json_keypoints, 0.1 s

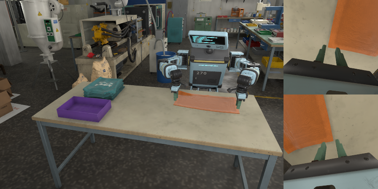R 634 -242 69, -9 3 -100, 98 -15 -10, 31. L 670 210 68, -10 -1 -99, -99 0 10, 30. Base. Camera 2094 -105 788, -87 -25 -43, -26 96 -3
{"right": {"points": [644.9, -245.4, 188.1, 608.5, -238.4, 71.2, 658.7, -246.2, 66.2]}, "left": {"points": [682.1, 211.3, 187.3, 644.7, 210.2, 70.5, 694.9, 210.3, 65.4]}, "base": [0.0, 0.0, 0.000]}

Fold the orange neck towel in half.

{"right": {"points": [645.4, -245.6, 188.4, 609.3, -238.7, 71.3, 659.5, -246.5, 66.5]}, "left": {"points": [682.5, 211.0, 186.8, 645.4, 210.0, 70.0, 695.6, 210.2, 64.9]}}
